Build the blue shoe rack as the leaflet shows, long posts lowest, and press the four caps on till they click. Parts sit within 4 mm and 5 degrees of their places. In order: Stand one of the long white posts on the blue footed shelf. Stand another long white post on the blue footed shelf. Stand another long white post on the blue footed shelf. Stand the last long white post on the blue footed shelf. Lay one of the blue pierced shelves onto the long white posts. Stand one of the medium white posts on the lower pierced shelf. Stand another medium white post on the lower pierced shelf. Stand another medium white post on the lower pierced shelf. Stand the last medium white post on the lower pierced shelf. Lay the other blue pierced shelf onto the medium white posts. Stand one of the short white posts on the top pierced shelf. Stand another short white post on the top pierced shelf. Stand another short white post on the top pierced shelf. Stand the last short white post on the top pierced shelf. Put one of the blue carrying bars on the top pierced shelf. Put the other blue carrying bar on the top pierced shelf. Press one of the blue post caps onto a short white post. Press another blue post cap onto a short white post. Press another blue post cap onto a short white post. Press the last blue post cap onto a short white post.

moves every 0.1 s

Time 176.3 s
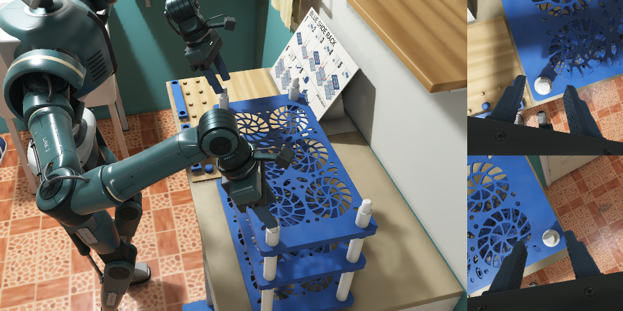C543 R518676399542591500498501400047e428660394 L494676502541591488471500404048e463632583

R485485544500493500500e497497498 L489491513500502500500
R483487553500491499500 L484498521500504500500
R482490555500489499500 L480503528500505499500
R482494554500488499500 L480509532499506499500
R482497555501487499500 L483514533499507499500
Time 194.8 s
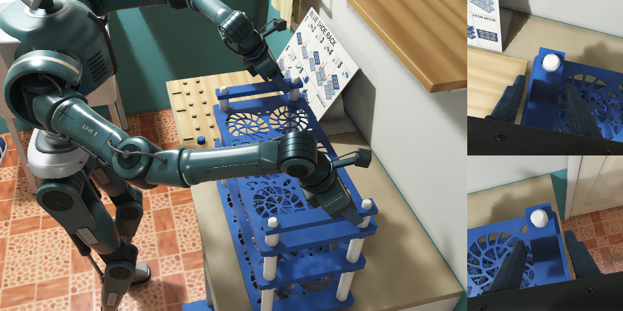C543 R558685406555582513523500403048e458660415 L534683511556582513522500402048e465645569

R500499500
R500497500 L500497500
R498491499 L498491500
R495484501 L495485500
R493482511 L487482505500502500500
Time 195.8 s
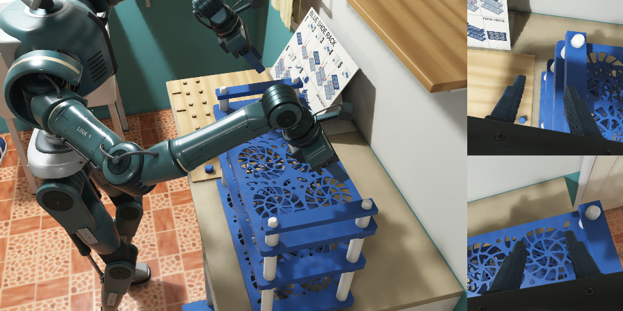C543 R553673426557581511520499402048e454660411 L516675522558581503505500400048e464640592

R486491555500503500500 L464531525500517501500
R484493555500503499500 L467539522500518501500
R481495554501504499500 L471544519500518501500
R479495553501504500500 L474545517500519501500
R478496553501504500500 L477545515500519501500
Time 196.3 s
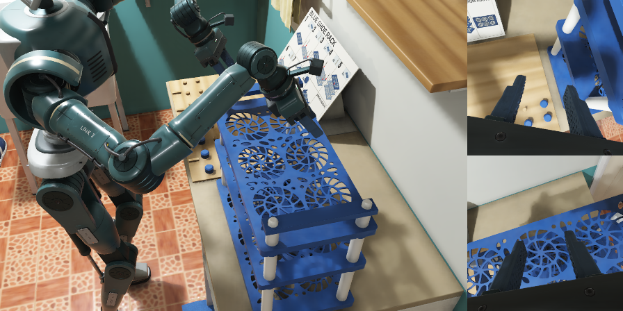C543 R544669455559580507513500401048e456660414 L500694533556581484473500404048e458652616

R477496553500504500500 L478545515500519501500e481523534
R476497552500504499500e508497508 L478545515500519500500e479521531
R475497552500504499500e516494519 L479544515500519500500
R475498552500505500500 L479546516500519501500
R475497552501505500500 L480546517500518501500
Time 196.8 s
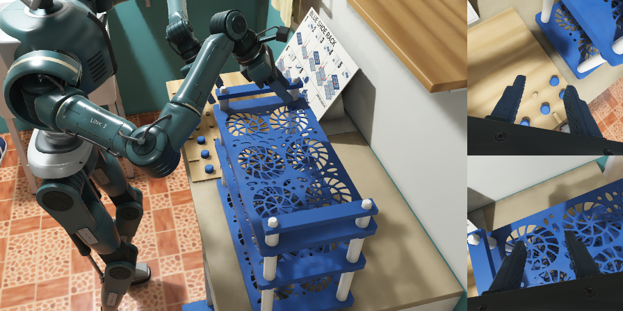C543 R531667482561579503505499400048e464658423 L488717541547582466442500419048e447664633

R474500551500505499500 L478549517500518500500
R473502550500505499500e516489531 L479548517500518500500
R472506549500505499500e513480530 L480549518500517500500e479511515
R472510548500505499500e510473530 L482550518500516500500
R472517546500505499500e508472531 L484548515500514500500
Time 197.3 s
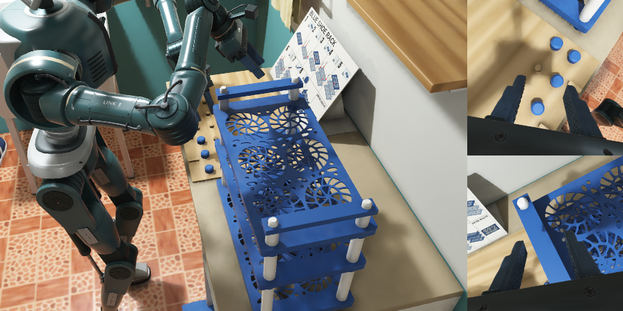C543 R517669508563578497495500400048e472650439 L478743550534582453419500441048e435672642

R472524542500505500500e507479532 L486544512501511501500
R472533535501505500500e505484531 L490538509501508500500
R474541528501505499500e506499528 L494531505500506500500
R478548518500504499500e507516522 L498523502
R482553510500504500500e506524518 L499516501500501500500
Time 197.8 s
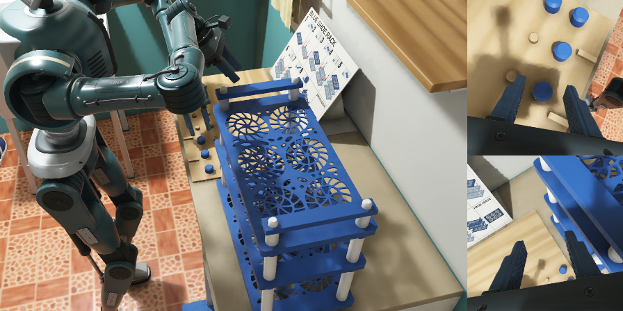C543 R503687525564576491487500401048e475646455 L474762554527582449412500452048e434677641

R485556503500504500500 L500509500
R487556499500504499500
R489556497500504499500
R491558498500504499500
R492558498500504499500
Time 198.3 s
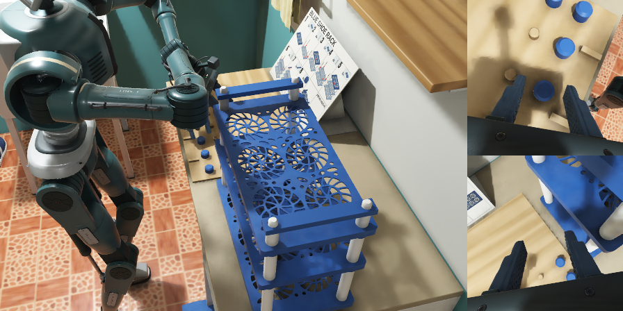C543 R496717525564575486479500402048e477662460 L474764554527582449412500452048e434679641

R493557498500504499500
R495557498500504500500
R496558499500503500500e494530511
R497554499500502499500
R498550499500502499500
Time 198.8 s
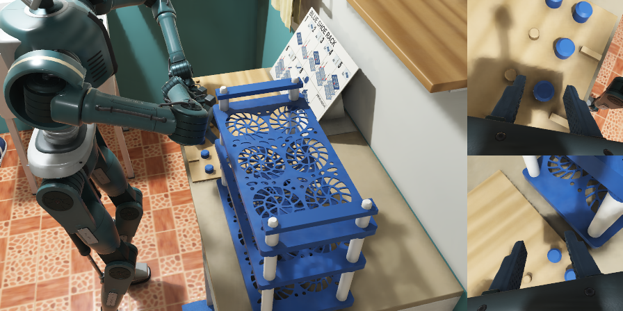C543 R493747525564575482473500404048e474679466 L474764554527582449412500452048e434679641

R499543499500502500500
R499534499
R499524500500500500500
R499517500
R500509500
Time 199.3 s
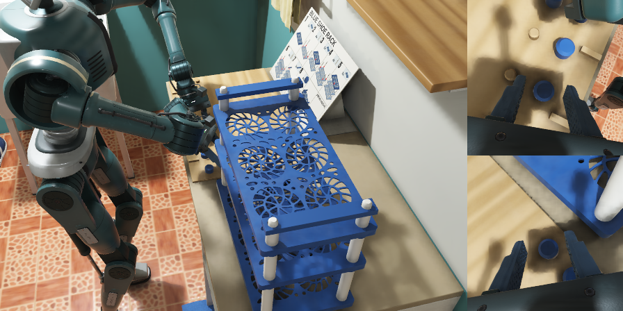C543 R493764524564574481471500404048e471689469 L474764554527582449412500452048e434679641

hold
R500500500
hold
R500501500 L500501500
R501506500 L499506499
R500512500500501500491 L499511499500501500491
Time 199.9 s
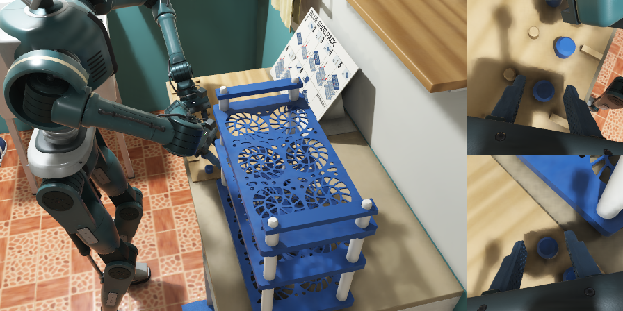C543 R493766524564574481471500404047e470690469 L473765554527582449412500453048e434679640

R500513500 L499513499
R500511500 L500511500
R500506500 L500506500
hold
hold
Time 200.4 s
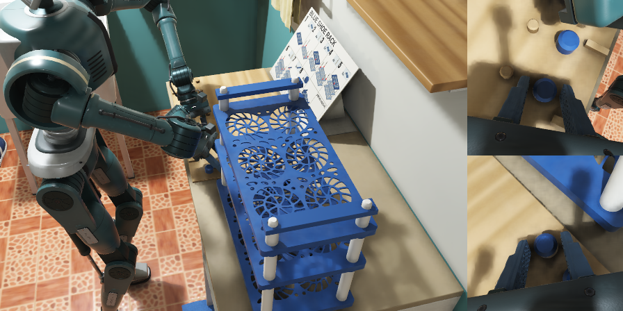C543 R493770524564574480471500404039e469692470 L473769554527582449412500453039e434682639

R500500500500500500461 L500500500500500500461
hold
hold
hold
R500499500
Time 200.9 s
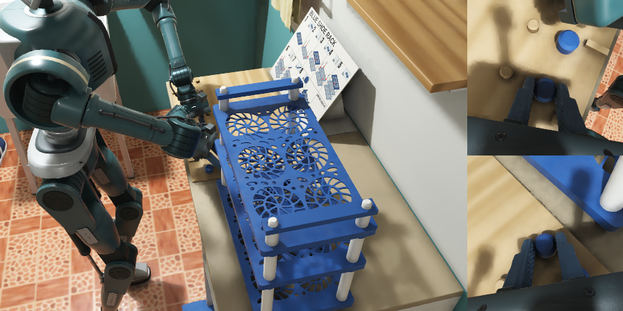C543 R493770525564574480471500404027e469692470 L473769554527582449412500453027e434682639

R500492500e504492499
R500482500
R500470500
R500461500
R502452500500501500500
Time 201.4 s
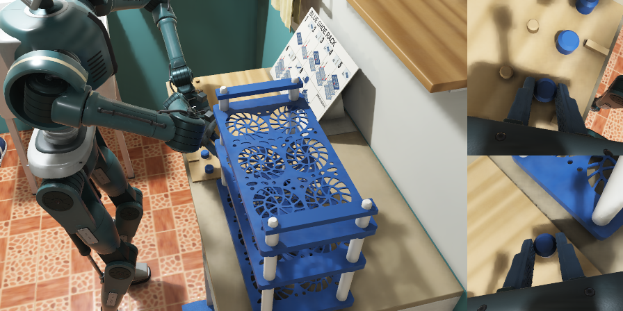C543 R493756524564575481471500404027e472686468 L473769554527582449412500453027e434682639

R503446500e511464496
R504443500500502500500e511456500
R505442500e508459499
R506443500500502501500e505465495
R507444499500502501500e503461497
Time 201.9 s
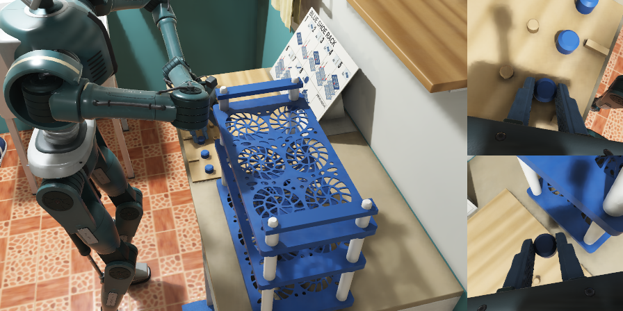C543 R496726524563575479468500405027e476666465 L473769554527582449412500453027e434682639

R508443499500503500500e501455498 Le501499499
R509443500e498450501
R510444500499502500500e495451499
R511443499500503500500e492452497 L500499500
R512444495500503500500e490457492 L500492500
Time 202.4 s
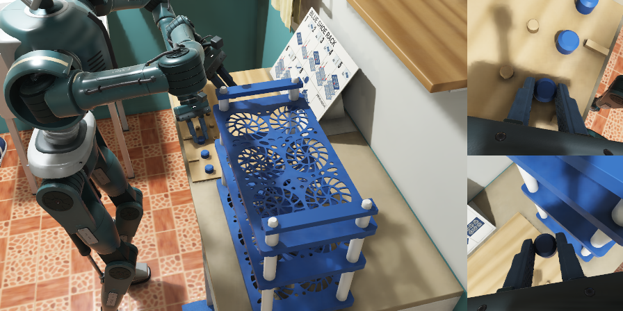C543 R501696524562575476464500407027e475642464 L473769554527582449412500453027e435682639

R514446491500503500500e489464488 L501484499500499500500
R517449483 L506474497500498500500
R520453475500502500500 L511467494500497500500
R522461466500503499500 L518460490500495500500
R524469459500503499500 L523456486500493500500e513481495
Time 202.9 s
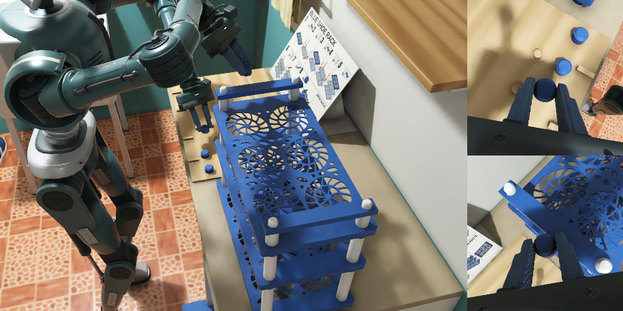C543 R511673511561574473460500409027e469628453 L479752551530582451415500448027e436676641

R525479454500503500500 L526454485500491500500
R525486450500503500500 L527454484500490500500
R524493449 L527455485500489500500
R524498448500502499500 L527454485500488500500e518481486
R523502447500503500500 L528454486500487500500e519480483
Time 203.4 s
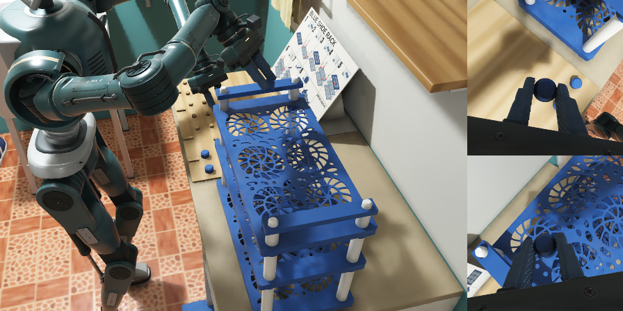C543 R524668485560575471456500410027e463630433 L493728543539582458426500432027e444666635

R523504446500503500500 L529454485500487500500e519479482
R522505447500503500500 L529456485500487500500e520478479
R522505447 L529456485500487499500
R522505448499502499500 L530457485500487499500
R523505448499502499500 L531458485500487500500
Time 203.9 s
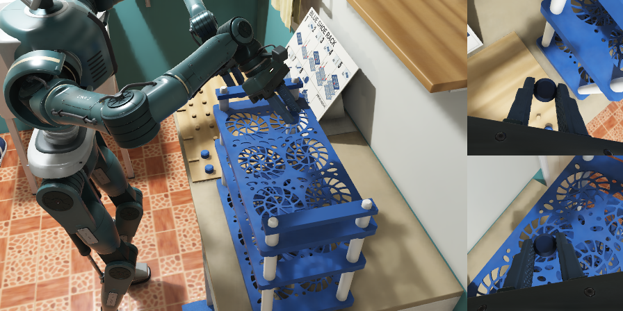C543 R535670457558574468452500412027e456636418 L508705535548582468444500417027e454655624

R524505448500502499500 L533459485500487500500
R524504447500502500500 L534460485500488499500
R524503447500502500500 L534460483500489499500
R524502449500502499500 L532460483500490500500
R523502452500502499500 L529463482500491500500e509479464
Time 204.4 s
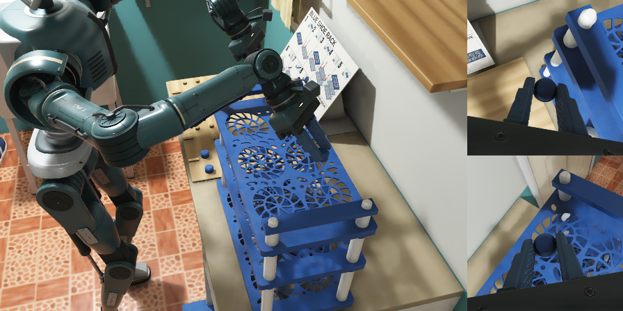C543 R548672430557575466449500414027e452641412 L525684527553582478463500407027e461645607

R522501456 L526467482500492499500
R520500463 L521473484500494499500
R517500470500501499500 L517478487500496500500
R512499479 L513483491500498500500
R508499486 L509488494500498499500
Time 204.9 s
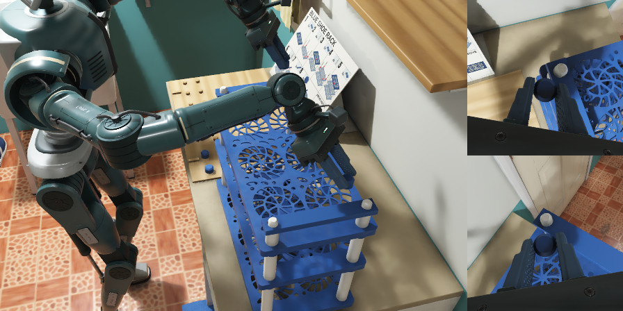C543 R557673413557574465447501415027e453643413 L535672520554582483470500404027e464638592

R504499493 L504494497
hold
R500500500
hold
hold
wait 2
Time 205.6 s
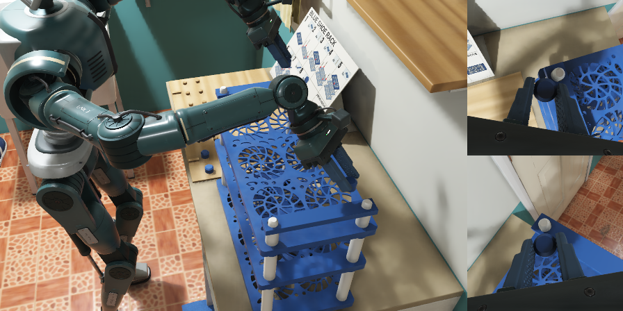C543 R557673412557574465447501415027e454643413 L535671519555582483471500404027e464638590

R500501499
hold
hold
hold
R509500495 L506501493
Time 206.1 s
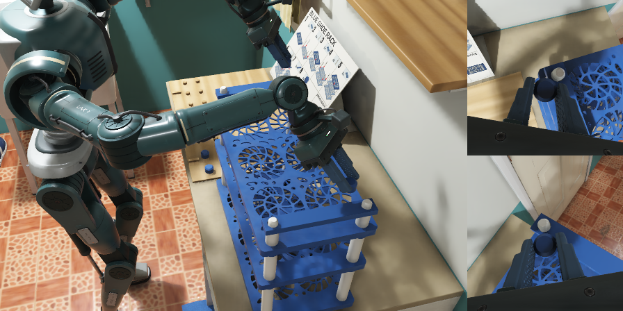C543 R558673412557574465447500415027e454643413 L535671519555582483471500404027e464638590

R517502490 L512503486500500501500
R522505488 L515506482
R520507489499500500500 L514508484
R512507493 L509507490
R504506498 L503507497
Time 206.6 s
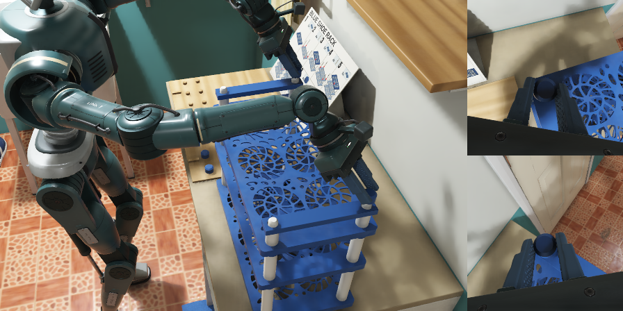C543 R566676407557574464447500415027e460645420 L542674512554582484471500404027e465640579

R500508500 L500508500
R500510500 L500510500
R500512500 L500512500
R500513500 L500513500
R500513500e500501499 L500512500
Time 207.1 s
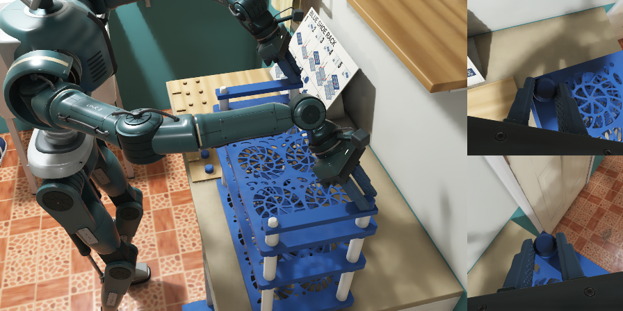C543 R566680407558573464447500415027e460647419 L541678512556581483471500404027e466642580

R500516500 L500515500
R501517499 L501516500
hold
hold
R501510499 L501510499
R501505499501500504521 L502505499502500503521
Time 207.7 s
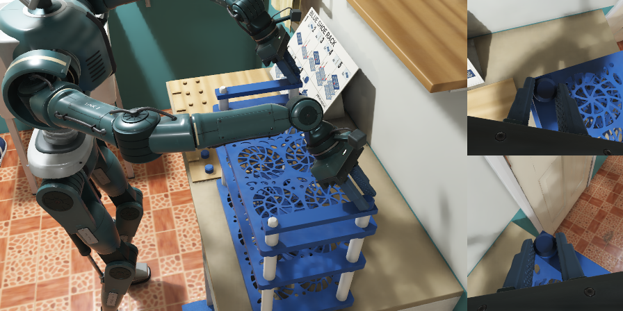C543 R566680407559572464447500415027e460646419 L541679512557581483471500404027e466643581

R502503499 L502503499
hold
R499499500 L499499500
R499498500 L499498499
L500498499
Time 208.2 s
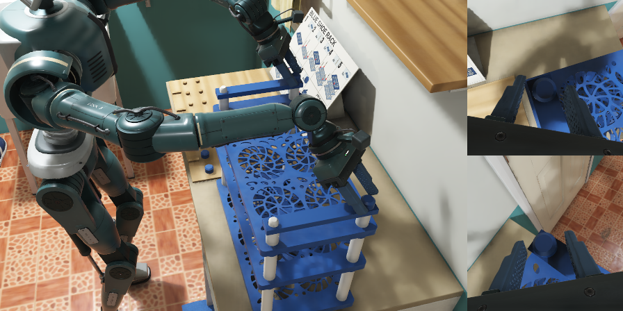C543 R566681407557574464447499415048e460646420 L541679512555582484471500404048e466643580

R500498500 L501498500
R500498500
R500497500 L500498500
R498491501 L499495500
R495485505 L497491501
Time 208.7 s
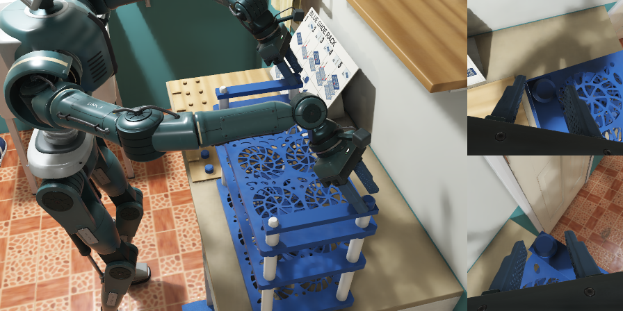C543 R566679407557574464447499415048e460645420 L541678512555582484471500404048e466642580

R488483513 L495487502
R481485523501499501500 L494486504
R473488534501497501500 L491490507500501500500
R469489542501496501500 L486497511500502500500
R466491547501496502500 L480503516499504500500
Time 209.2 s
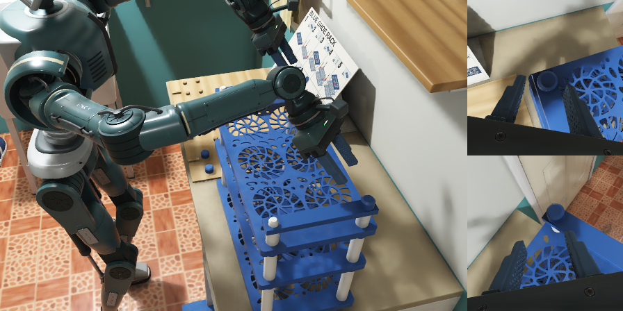C543 R555671420558575467450500413048e453641413 L537673515555582483470501405048e465639585

R466492548501495503500 L476507520499505500500
R466493548501495503500 L474510522500505500500
R465494548501495502500e494492497 L473513521500506499500
R465495547502494502500e496491499 L473517519500506499500
R464496548501494503500 L474521517499507500500
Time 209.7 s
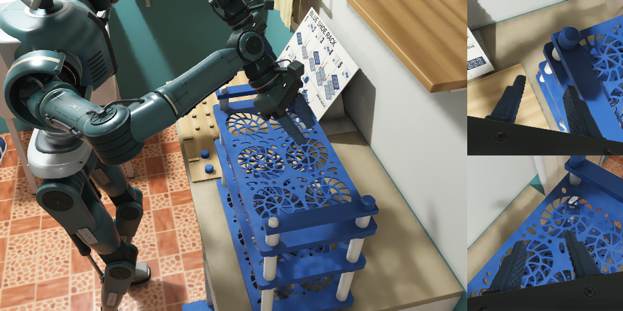C543 R537667445558577473459500409048e449638411 L523678525554581477461500408048e461641605

R464498548501494504500 L476524514499507500500
R464501548501493503500 L478527512500508499500
R464502548502493503500 L479529509500508499500
R463503547501493503500e506490511 L479531507500508499500
R463505547501493504500 L481531506499508500500e492514517
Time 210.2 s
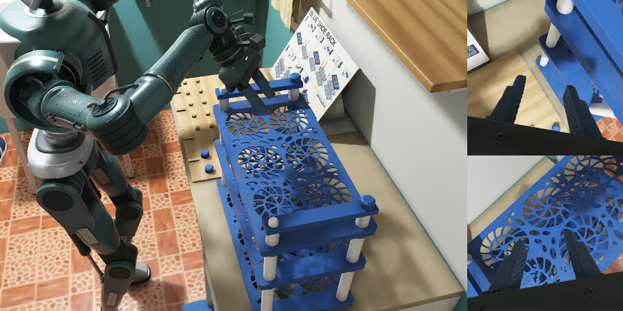C543 R518666470558580482470500405048e451634414 L512692531552580469448501414048e457649618

R462507547501492504500 L482532505499509500500
R462508546501492503500 L483533504499509499500
R462511545501493503500 L482534503499509499500
R463512544501493504500 L483533502499509499500
R463514544500492504500 L484534502499509499500
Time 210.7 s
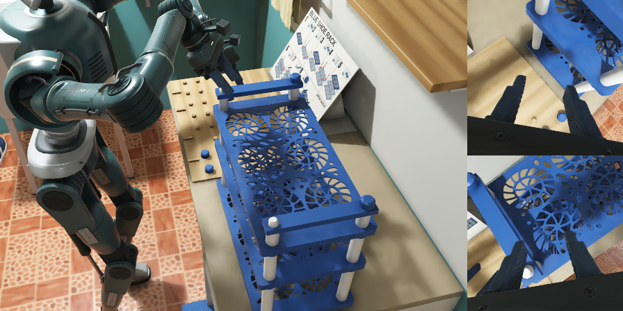C543 R498671493555583490482500402048e458630424 L502709533547578460435500424048e452659626

R463518543500492503500e516492531 L484534502499509499500e493517509
R464524541500493503500e516495533 L484534502499509499500e491516508
R468530538501493503500e517501534 L483533502499508499500e492516508
R472536536501493504500 L483534502499508499500
R477542530500493503500 L483533502499508500500
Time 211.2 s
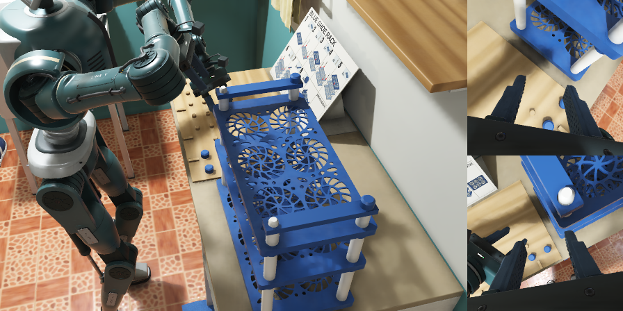C543 R481684514551586498496500400048e467629442 L494727534542577451424500435048e448668630

R482549525500493503500 L483534503499508500500
R489554518500493503500 L483533503499507499500
R494556513500493503500e512529515 L483533503499507499500
R499557507500493502500e509530509 L483532503499507500500
R503557503500494502500e507532503 L483531503499506500500e493513502
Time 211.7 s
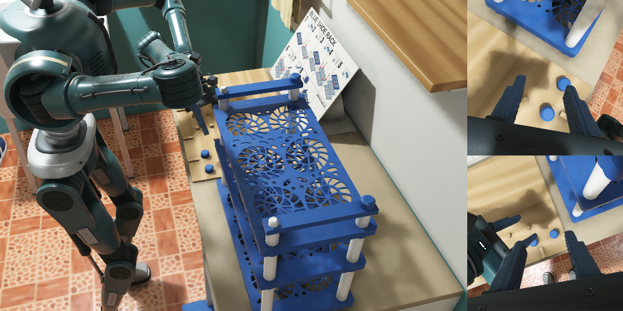C543 R475712523547588503508499400048e474643453 L485744535536575445416500446048e444677633

R506557500500494502500e505534499 L484530503499505500500e493513501
R507557498500494502500e503534498 L486527503500504500500e493514501
R508557497500495502500e501533498 L489523503500503499500e494512501
R508556497500495502500e500532499 L491521503500503500500e495511500
R508553497500495502500e499531500 L493518502500502500500e496509499
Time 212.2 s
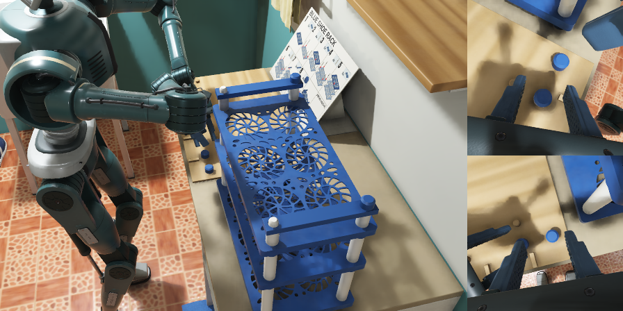C543 R479742523543590507518500402048e476661453 L478758537532575442412500452048e440684634

R507549498500496501500e498529502 L496515501
R505542498e498524503 L498511500500501500500
R504534498500498501500 L499508500
R502524499 L500504500
R501517500
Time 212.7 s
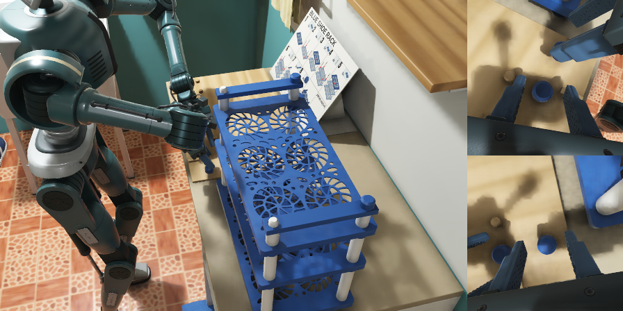C543 R481763522541591509523500403048e475673455 L477763537531575441412500453048e440687633

R500508500
hold
R500500500
hold
R500501500 L500501500
R500506500 L501506499499500499500
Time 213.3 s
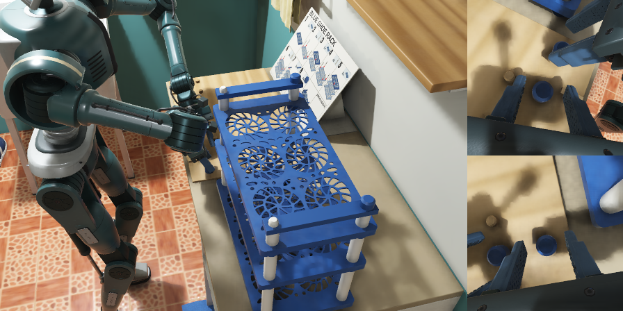C543 R481765522541591509523500403048e474675455 L477764537531575441412500453048e440687633

R500512501500500500491 L501511499499500499491
R500514501 L500513499
R500512500 L500511500
L500507500
R500502500 L500502500
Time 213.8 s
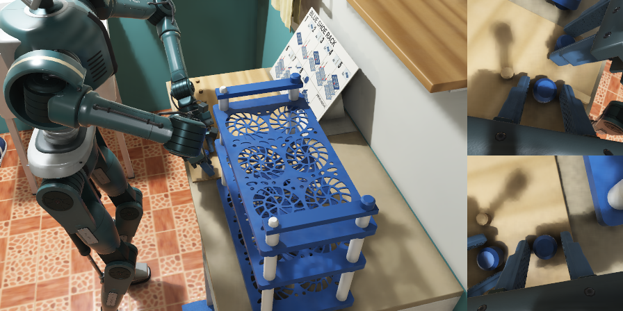C543 R481771522541591509523500403039e474679456 L477769537532574441412500453039e439691631

hold
R500500500500500500461 L500501500500500500461
hold
L500500500
hold
R500499500
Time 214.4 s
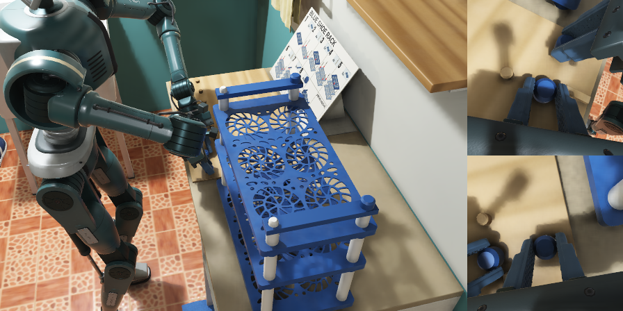C543 R481771522541591509523500403027e474679456 L477769537532574441412500453027e439691631

R500492500e502493500
R500483500e503487499
R498473501500501500500e504481496
R496463501e504476494 L500499500
R493455501500502500500e504472494 L500496500
